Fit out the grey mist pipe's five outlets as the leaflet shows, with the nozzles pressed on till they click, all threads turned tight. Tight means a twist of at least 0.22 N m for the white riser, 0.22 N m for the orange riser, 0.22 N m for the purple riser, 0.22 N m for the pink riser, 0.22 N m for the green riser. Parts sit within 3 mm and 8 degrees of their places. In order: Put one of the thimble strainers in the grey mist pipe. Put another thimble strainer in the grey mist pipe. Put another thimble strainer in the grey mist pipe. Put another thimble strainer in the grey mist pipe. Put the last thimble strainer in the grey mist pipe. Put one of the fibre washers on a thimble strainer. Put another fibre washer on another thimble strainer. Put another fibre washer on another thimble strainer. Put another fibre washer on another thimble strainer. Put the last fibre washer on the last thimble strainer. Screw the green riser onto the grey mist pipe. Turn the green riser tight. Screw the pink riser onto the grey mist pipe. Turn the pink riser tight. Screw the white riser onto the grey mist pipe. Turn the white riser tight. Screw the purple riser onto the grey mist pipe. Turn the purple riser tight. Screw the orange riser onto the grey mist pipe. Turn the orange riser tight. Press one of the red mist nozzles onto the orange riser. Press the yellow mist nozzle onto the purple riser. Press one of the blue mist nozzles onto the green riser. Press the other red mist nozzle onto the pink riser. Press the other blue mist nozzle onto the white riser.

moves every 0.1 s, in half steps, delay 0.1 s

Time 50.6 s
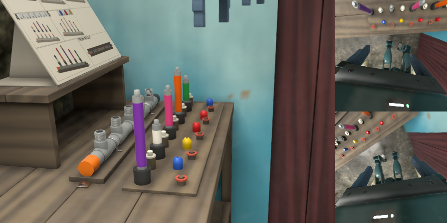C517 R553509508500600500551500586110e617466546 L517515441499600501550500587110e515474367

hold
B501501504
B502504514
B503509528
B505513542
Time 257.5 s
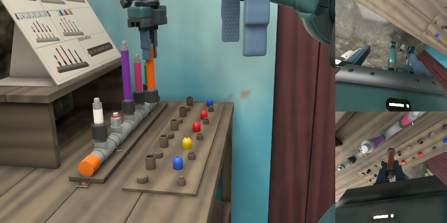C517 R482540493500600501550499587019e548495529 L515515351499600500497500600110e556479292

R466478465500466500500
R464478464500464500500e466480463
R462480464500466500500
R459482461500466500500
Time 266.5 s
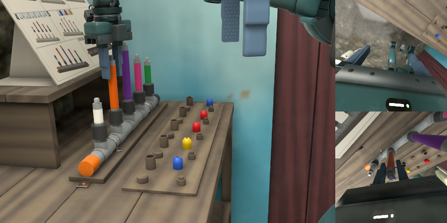C517 R461548472500600500561500580029e527495507 L515515351499600500497500600110e556479292

R498500499500396500500e500500498
R500502500500416500500
R500500500500444500471
R500500500500486500500
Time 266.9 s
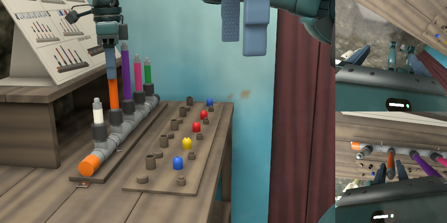C517 R461548472501600500486500599028e527496507 L515515351499600500497500600110e556479292

R500500500500530500500
R500500500500568500500
R500500500500594500500
R500500500500604500500
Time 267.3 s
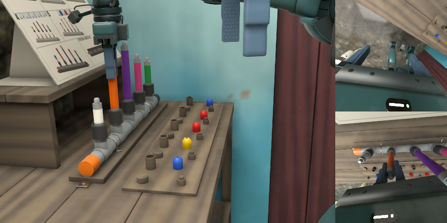C517 R461548472501600500506500600019e527496507 L515515351499600500497500600110e556479292

R500500502500606500500e502490500
R500500500500606500500
R500500500500606500500
R500500500500606500500
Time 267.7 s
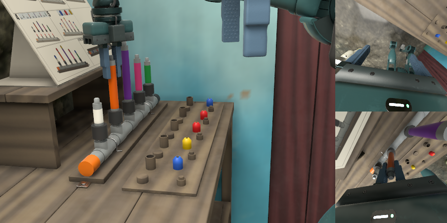C517 R461548472500600500576500565019e527494507 L515515351499600500497500600110e556479292

R500500500500606500500
R500500500500606500500
R500500500500606500500e501488498
R500500500500606498500
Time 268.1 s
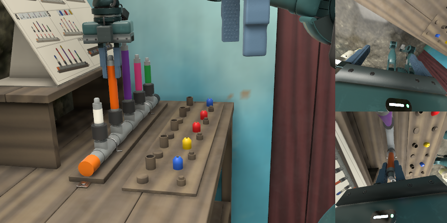C517 R461548472500600500600500491019e527494507 L515515351499600500497500600110e556479292

R500500500500604498500
R502500500500606500500
R502500500500606500500
R500500500500606500500
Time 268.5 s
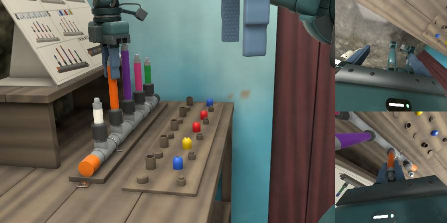C517 R461548472500600500554500416019e528492506 L515515351499600500497500600110e556479292

R500500500500606500500e501488496
R500500500500606500500
R500500500500604500500
R500500500500604500500
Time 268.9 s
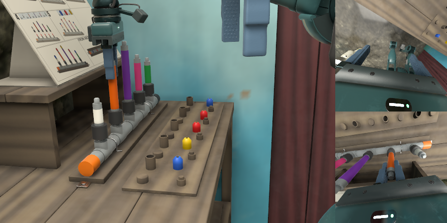C517 R461548472500600501478501403019e528490506 L515515351499600500497500600110e556479292

R500500500500606500500
R500500500500606500500
R500500500500606500500e503486495
R500500500500604500500
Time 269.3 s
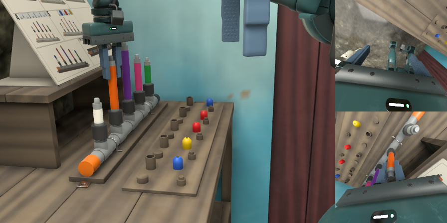C517 R461548472501600501414501448019e528489505 L515515351499600500497500600110e556479292

R500500500500606500500
R500500500500606500500
R500500500500606500500
R500500500500606500500
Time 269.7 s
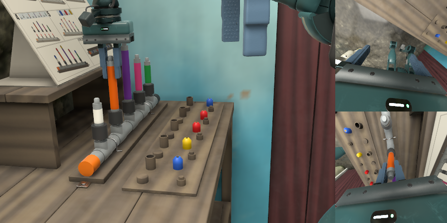C517 R461548472501600501403501525019e528486504 L515515351499600500497500600110e556479292

R500500500500598500500
R500500500500562500500
hold
hold
